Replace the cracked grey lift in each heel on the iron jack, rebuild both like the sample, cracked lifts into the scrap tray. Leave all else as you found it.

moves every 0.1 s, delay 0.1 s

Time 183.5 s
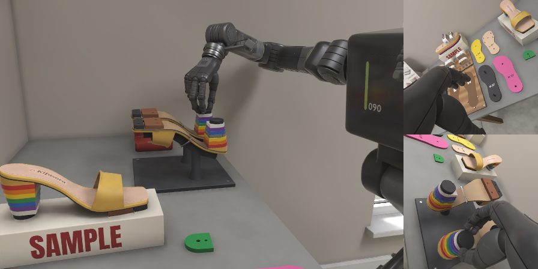C516 R504547482499600498440498420031t515523624i524568625m506569626r490540566l479539560e566516561 L569509346500600500594500533096t515512623i521394624m504394625r487393622l472396602e630501298

R500499499500550500500t502509498i499496499m500493498r500500497
R500499499500551500500t503507499m500494498r500500497l501500497e474478489 Le500500501
R500499499500552500500t504508499r500500497
R500499499500553500500t505510498m499493498r500500497l500500498e459459473
R500501499500547500500t504511498i499495499r500500497l500500498 Le504499500
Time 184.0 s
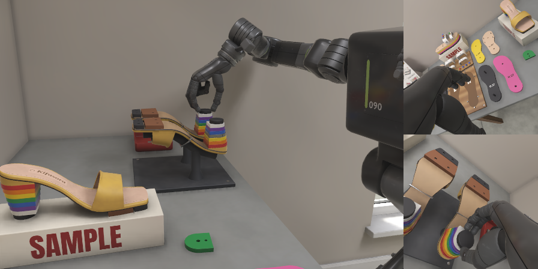C516 R504546482498600500400498496028t514525624i524568625m507568625r490540561l480539555e558509557 L569509346500600500594500533096t515512623i521394624m504394625r487393622l472396602e630501298

R499500501501539500500m499491497l500500498
R500501500500523499500r500501498l500501498
R500501501500509499500t504510498i500498500m500494498
Rt503505499i500501500m500497499r499502499l500501500
R500503501
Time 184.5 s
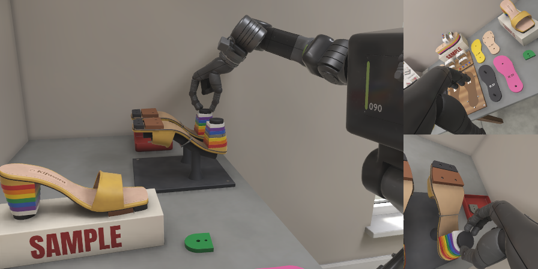C516 R504546482497600501413497548025t515526624i523566625m506566625r491540558l479540552e545497547 L569509346500600500594500533096t515512623i521394624m504394625r487393622l472396602e631501298

R500503500500501499500r499501501l500501501
R500503500500507499500r500500502l500500502
R500503500500514498500i500499500r500500503
R500503500500520498500e486487483
R500503500500522499500m500497500l501500501
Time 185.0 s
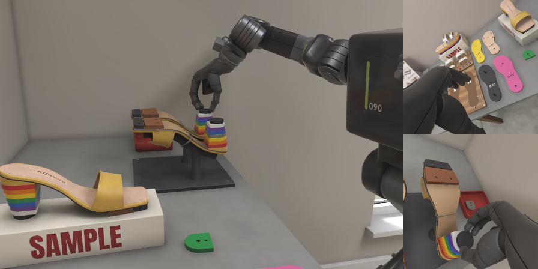C516 R504546482497600501422497563026t514526624i523567625m506566624r490541560l478540555e541494542 L569509346500600500594500533096t515512623i521394624m504394625r487393622l472396602e631501298

R500502500500521499500
R500503500500518499500
R500503500500511499500
hold
hold
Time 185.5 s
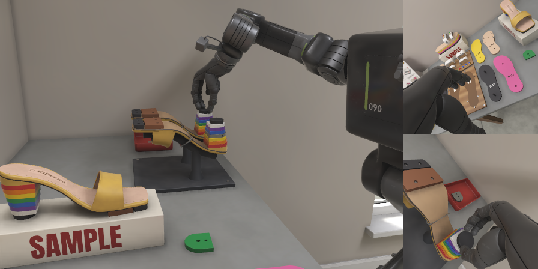C516 R504546482497600502440496580025t515526624i523566625m506567625r490542561l479540555e537491537 L569509346500600500594500533096t515512623i521394624m504394625r487393622l472396602e631501298

R501494500499500498500t503503500m500497499
R501485496499499498500t501501500m500499500e504486497
R503479484499497499500t499498500i500501500m500501500e501474487
R507478471500494500500t498492500i500506500m500508500r500500502l500500502e497467476
R510484460500493500500t499490500i500510500m500510500r500499503e493466466
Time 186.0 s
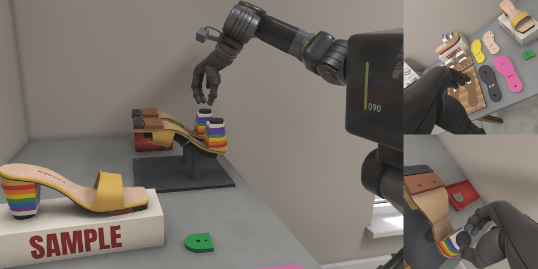C516 R505540478498600501437498578025t516527624i523567625m506567625r490542561l479540555e538485535 L569509346500600500594500533096t515512623i521394624m504394625r487393622l472396602e631501298

R511492455500493499500r500499503e489472460
R510500454500493499500r500499503l500500502e485481458
R509507457500493500500e485488460
R507513470500494500500
R504515484499496500500t500499501i500500501l500499501
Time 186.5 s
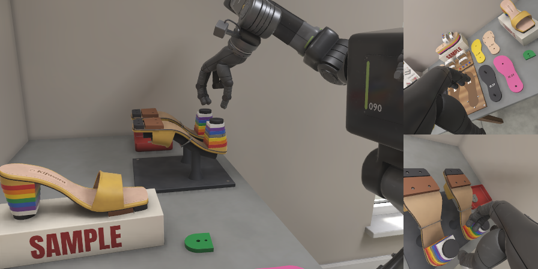C516 R510540454498600502427497569043t515518624i523576625m506576625r490540566l478540559e531472512 L569509346500600500594500533096t515512623i521394624m504394625r487393622l472396602e631501298

R502510494
R501503499499499500500
hold
Rl501500500
hold
hold
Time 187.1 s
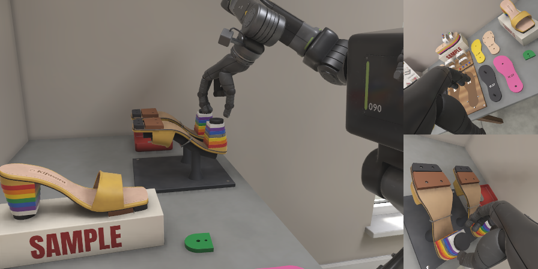C516 R510542452498600501426498567044t515517625i523576626m506576625r490540566l479539559e529473510 L569509346500600500594500533096t515512623i521394624m504394625r487393622l472396602e631501298

R501500502
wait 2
R500499502
hold
R500499501
R500502501
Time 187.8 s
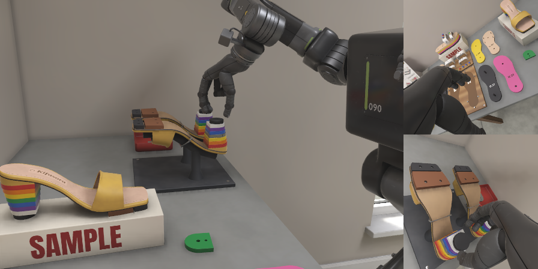C516 R511542453498600501426498567044t515517625i523576626m506576625r490540566l479539559e529474511 L569509346500600500594500533096t515512623i521394624m504394625r487393622l472396602e631501298

R501508501
R501511501
R500509501
R500505501
hold
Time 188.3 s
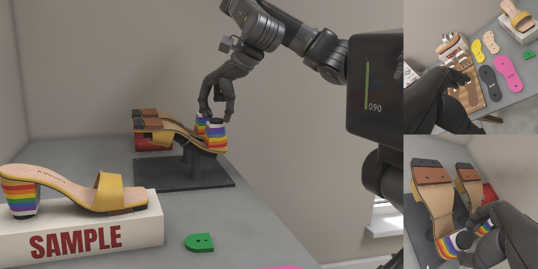C516 R511546453498600501426498567044t515517625i523576626m506576625r490540566l479539559e528475510 L569509346500600500594500533096t515512623i521394624m504394625r487393622l472396602e631501298

hold
Rt500504500i500496500m500498500
Rt500506500i500494500m500495500
R500500501i500494500
Rt500505500i500494500m500495500
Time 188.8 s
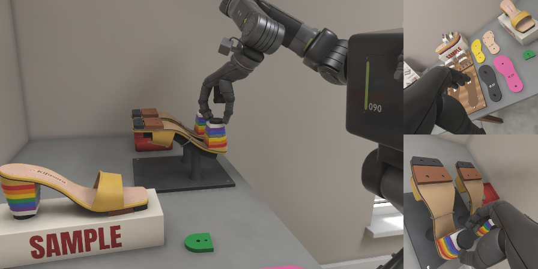C516 R511547453498600501426498567036t515521625i523571626m506573625r490540566l479539559e528475510 L569509346500600500594500533096t515512623i521394624m504394625r487393622l472396602e631501298

Rt500505500i500494500m500495500
Rt500500499i500493499m500495500
Ri500499499m500495500
Rt500507499i500495499m500499500
R501499500t501518497i499491498m500496498r500500498l500500498
Rt502526493i498487496m500492496r500500497
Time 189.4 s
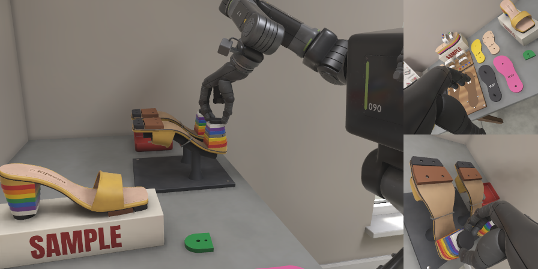C516 R511547453498600501426498567028t515524624i524567626m506567625r490540565l479539559e528476510 L569509346500600500594500533096t515512623i521394624m504394625r487393622l472396602e631501298

Ri498487496m500491496r500500497l501500497
Ri498486496m500490496r500500497
Rr500500497l501501498
Rr500500497l500500498
Rt502519495i498488497m500492497r500500497l500500498
R500499501500498500500l500500498
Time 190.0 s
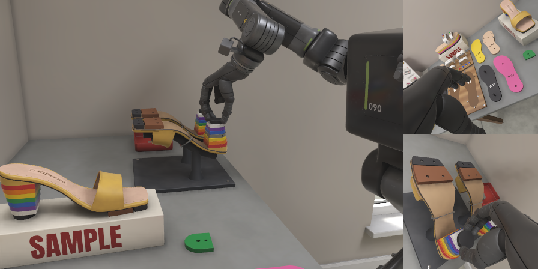C516 R511547453498600501426498567027t515525624i524567626m506567625r490540560l479540555e528476510 L569509346500600500594500533096t515512623i521394624m504394625r487393622l472396602e631501298

R500499501500490500500r500501497l500501498
R500499501500481500500l500501498
R500499501500473500500t502521494i498487496
R500499501500468500500t501519495i498488497r500501499l500501499e511508531
R500499501500466500500
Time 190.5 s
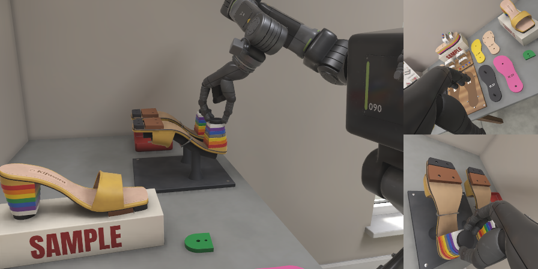C516 R511547453498600501410498543027t516525624i524567626m506567625r490541557l479541552e531478519 L569509346500600500594500533096t515512623i521394624m504394625r487393622l472396602e631501298

R501499501500468500500r499502499l500501499
R501500501500480500500t501522494i499486496m500492497
hold
R500500500500498500500t500523493m500491497
Rt501524493i497485496
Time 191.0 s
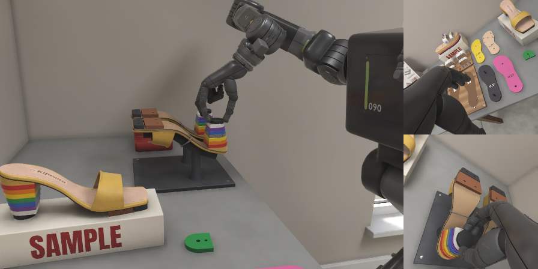C516 R511547453498600501400498508027t516525625i525567626m506566625r490543556l478542551e534483529 L569509346500600500594500533096t515512623i521394624m504394625r487393622l472396602e631501298

Rt501527491i497484495m499489496
R500499501500499500500t502525492i497485495m499490496
R500499501500489500500t501518495i498489496m500493497
R501499501500476500500t501516496i498490497m500494498e514514526
R501499501499463500500t501515497m500495499
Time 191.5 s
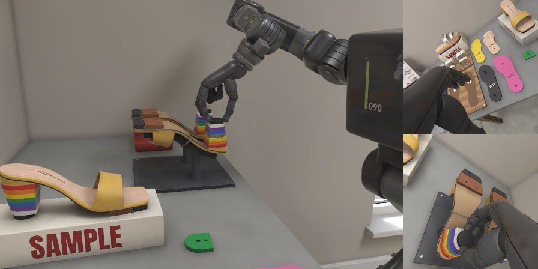C516 R511547453498600501400498501027t515525624i524567626m506566625r490543556l478542551e535484531 L569509346500600500594500533096t515512623i521394624m504394625r487393622l472396602e631501298

R501498501499454500500t501514497i499490498m500495499
R501498501500452500500t501515496
R500499501500454500500t500514497e520523524
R500499500499457500500t500510498i498492498m500495498
R500499500499462500500t500503499i499497499m500498499
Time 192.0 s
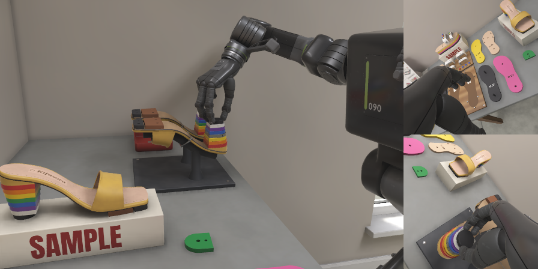C516 R511546453498600499431498428028t515525625i525568626m506567625r490543556l478542551e547498549 L569509346500600500594500533096t515512623i521394624m504394625r487393622l472396602e631501298

R501499500499470500500t500499500i500501500m500501500
R500499500500492500500t500499500i500501500m500501500
R501499501500514500500t500498500i500502500m500502500
R502500500500531500500t500498500i500502500m500503500
R501500500500539500500t500495500i500507500m500506500r500499501l500499501
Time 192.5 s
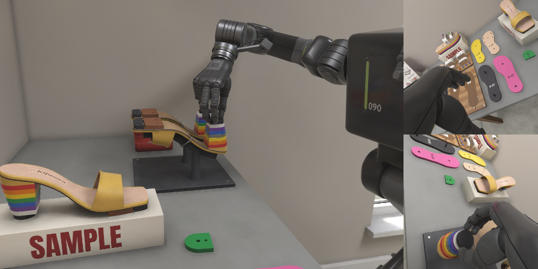C516 R511546453499600498444498417033t515522625i524570626m506570625r490543556l478542551e547499549 L569509346500600500594500533096t515512623i521394624m504394625r487393622l472396602e631501298

R500500500500544500500t500495500i500508499m500508500r500497503e482490482
R500499499500549500500i499504499m500505500r500498506l501498505
R500499499500552500500m500501500r500499504l501499503
R499499499500553500500r500500503l501499506
R500500499500553500500t500506500i500495500m501495500r500500505l501499505e470469445
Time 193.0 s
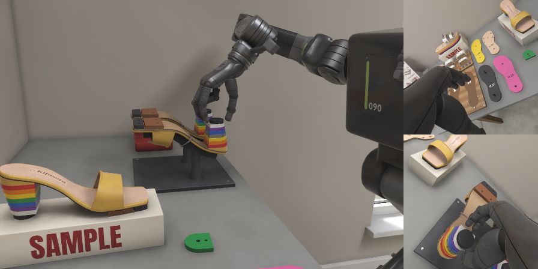C516 R511547453498600499403498476045t515517625i524577625m506577625r490540561l478540555e538493539 L569509346500600500594500533096t515512623i521394624m504394625r487393622l472396602e631501298

R500500499500554500500m501495500
R500499500501549500500i500495500m500495500l500500502e482475447
R501499500501539499500t500505500i500495500m500495500e491477458
Rt500499500i500495500m500495500
R501499502500494500500i500495500m500495500
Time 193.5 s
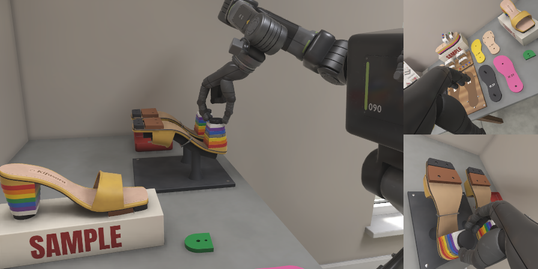C516 R510547453498600501419498558033t515523625i524570625m506570626r490540566l479539560e527480514 L569509346500600500594500533096t515512623i521394624m504394625r487393622l472396602e631501298

R501500502500470500500t500503499i500499499m500498499e510505528
R501500502500453500500t500508498i500498499m500497498r500500499l500500499
R501499501500445500500t501512498i499496499m500496498r500500497l501500497
R501499501500443500500t500513498i499494499m500494498
R500499501500445500500t500511498r500500497l501501497
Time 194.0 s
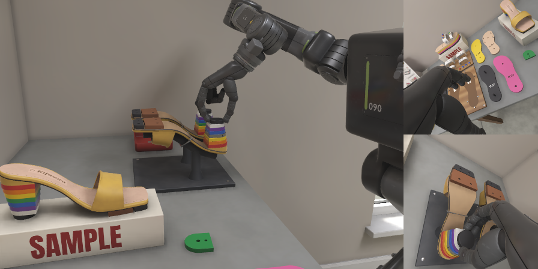C516 R511547453498600500400498510029t516524624i524568625m506568625r490540565l479539559e533484529 L569509346500600500594500533096t515512623i521394624m504394625r487393622l472396602e631501298

R500499501499448500500r500500497l501500497
R500499501499452500500l501500498
R500499501499455500500r500500497l500500498
R500499500499456500500
R500500500499456500500t499510497r500501497l500500498e505506505
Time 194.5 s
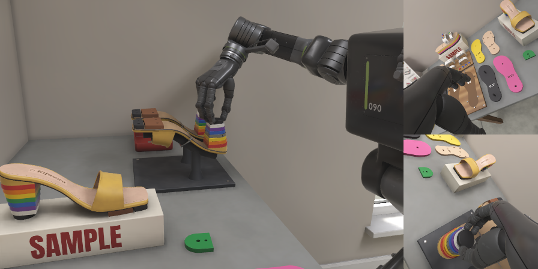C516 R511547453498600499436498423028t516525624i524568625m506568625r490540560l479540554e547502549 L569509346500600500594500533096t515512623i521394624m504394625r487393622l472396602e631501298

R500500501500457499500
R500499500500456500500r500501498l500501498e487508492
R500499500500454500500e479514487
R500500501500448499500
R500499501500447499500t499510498r500501499l500501499
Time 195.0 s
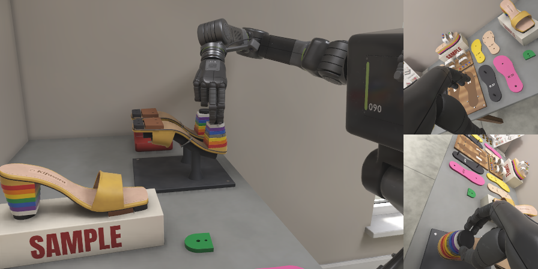C516 R511547453499600498501498400028t516525624i524568625m506568625r490541557l478540552e542505547 L569509346500600500594500533096t515512623i521394624m504394625r487393622l472396602e631501298

R501499500500454500500
R501499500499468500500
R501499501500483500500r499502499
R501499501500495500500
hold
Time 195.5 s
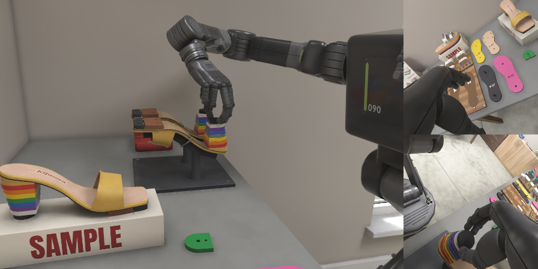C516 R511547453502600498564497423029t515525624i524568625m506568625r490542556l478541551e531506535 L569509346500600500594500533096t515512623i521394624m504394625r487393622l472396602e630501298

hold
Rt500506499i500497499m500497499
Rt500501500i500499500m500499500
Rt500499500i500501500m500501500
Rt500499500i500502500m500502500
Rt500498500i500502500m500502500
Rt500497500i500503500m500503500
Rt500495500i500506500m500505500r500499502l500499501
Rr500498506l501498505
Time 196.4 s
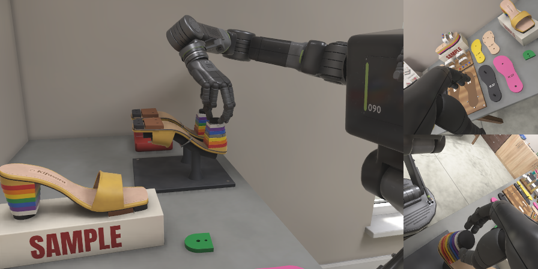C516 R511547453501600498564498423036t515521624i524572625m506572625r489543556l478541551e531506535 L569509346500600500594500533096t515512623i521394624m504394625r487393622l472396602e630501298

Rm500503500r500498504l500499504
Rr500499506l501499503
R500499500500506500500r500499505l501500502
R500500500500519500500r500499505l501500502e512499514
R501500501500534500500r500500502
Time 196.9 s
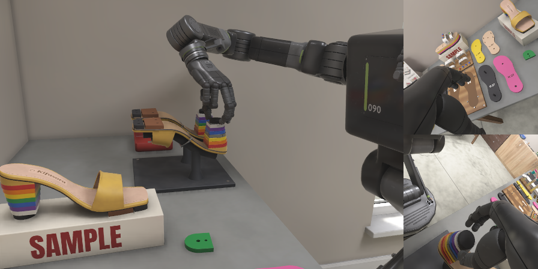C516 R510547453501600498559498419043t514518624i524576625m506576625r490540564l478539556e533505537 L569509346500600500594500533096t515512623i521394624m504394625r487393622l472396602e631501298

R501499502500546500500r500500501l500500502
R501499501500551500500
R501498500500550500500e526499521
R501498499500547500500l501500501
R501499499500545500500
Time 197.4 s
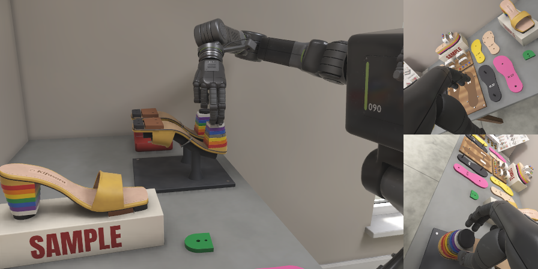C516 R510547453500600499490499400043t515518624i524576625m506576625r490540566l478539558e543506548 L569509346500600500594500533096t515512623i521394624m504394625r487393622l472396602e631501298

R501499499500546500500
R500499500500546500500
R499499500499547501500e487486486
R499499500500549501500
R500499499500552500500
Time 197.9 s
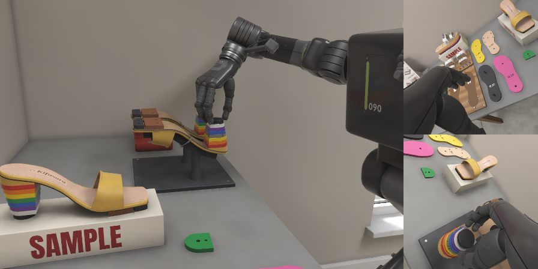C516 R511547453499600499421498438043t515518624i524576625m506576625r490540566l479539559e544503547 L569509346500600500594500533096t515512623i521394624m504394625r487393622l472396602e631501298

R500499499500556500500t500501500i500499500m500499500
R499500499500558500500t500505500i500495500m500495500
R500500499501558500500e469469439
R500500499501552499500t500505500i500495500m500495500e482462443
R500498500501543500500t500504500i500495500m500495500e495459453
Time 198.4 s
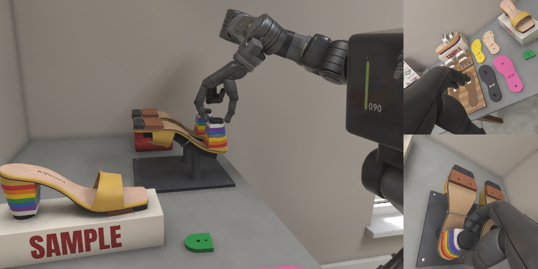C516 R511547453498600500408498539035t515522624i524571625m506571625r490540566l479539559e526486518 L569509346500600500594500533096t515512623i521394624m504394625r487393622l472396602e631501298

R501498501501518500500t500504500i500495500m500495500e503473479
R501499502501489500500t501499500i500495500m500499500
R500500502500464499500t501502500i500499500m500498499e513507534
R501500502499450499500t501506499i499497499m500496498r500500499
R501499502500444500500t500512497i499496498m500495498r500500497l500500497
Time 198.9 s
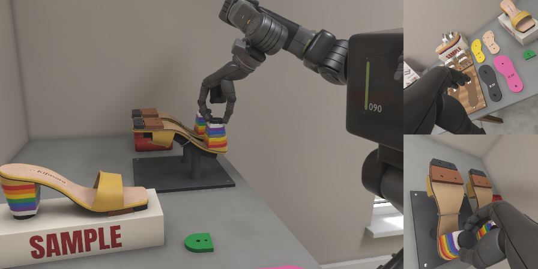C516 R510547453498600501406498533031t516522625i524568626m506568625r490540566l479539559e531483524 L569509346500600500594500533096t515512623i521394624m504394625r487393622l472396602e631501298

R501499501500444500500t499513497i499495498m500495498
R501499501500446500500i499493498m500494498r500500497
R500499501499449500500i499493499r500500497l501501498
R500499501499452500500t498511498l501501498
R500498501499454500500r500500497l501501498
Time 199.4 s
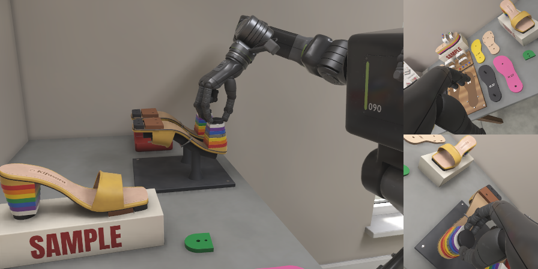C516 R511547453499600500413499450028t516525624i524568625m506568625r490540562l479540556e542497544 L569509346500600500594500533096t515512623i521394624m504394625r487393622l472396602e631501298

R500499501499455500500l500500498e510512510
R500499501499456500500r500501497l500500498
R500499501499456500500
R500499501500455500500t498510497r500501498l500501498e485509491
R500499501500451499500
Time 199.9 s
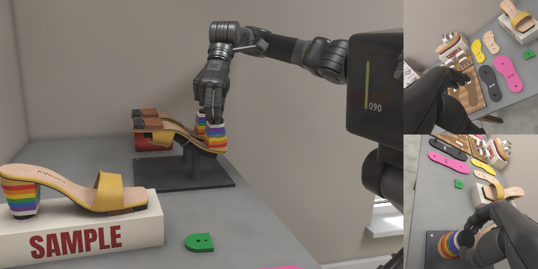C516 R511547453499600498483498402028t515525624i524568626m506568625r490541558l479541552e544504548 L569509346500600500594500533096t515512623i521394624m504394625r487393622l472396602e631501298

R500499501500447499500t499509498m500494499r500501499
R500499500499450499500t500504499i500497499m500497499
R500499500500459499500t501500500i500501500m500499500r500500501l500499501
R500499500500483499500t500499500m500501500
R500499501500512499500t500498500i500502500m500502500
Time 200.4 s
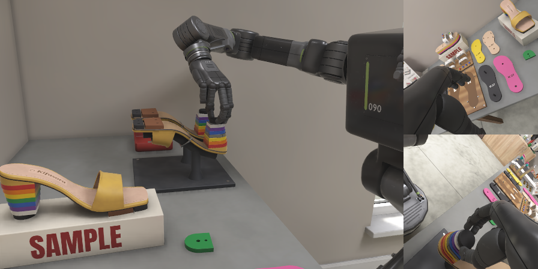C516 R511547453501600498555498417030t515524624i524569626m506569626r490542557l478541551e533505538 L569509346500600500594500533096t515512623i521394624m504394625r487393622l472396602e631501298

R501499502500535500500t500498500i500502500m500503500e521500523
R502499501500548500500t500496500i500504500m500504500
R502499500500551500500t500495500i499506499m500506499r500499503l501499503
R501499500500548500500i500504500m500504500r500498503
R500498499499546500500i500502500r500499505
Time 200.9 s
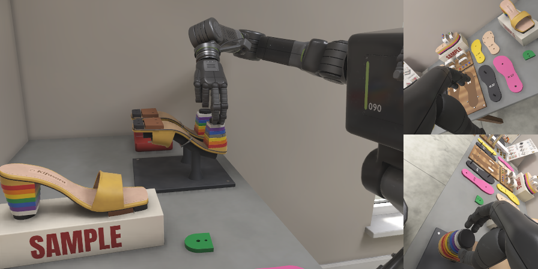C516 R511547453500600499502499400039t515520624i524574626m507574625r490541559l478540553e542506546 L569509346500600500594500533096t515512623i521394624m504394625r487393622l472396602e631501298

R501499499499545500500r500500504l500500502e510495506
R501499500500545500500
R500499500500546500500r500500502l500500502
R499499499500548500500r500500502
R499499499500549500500l500500502
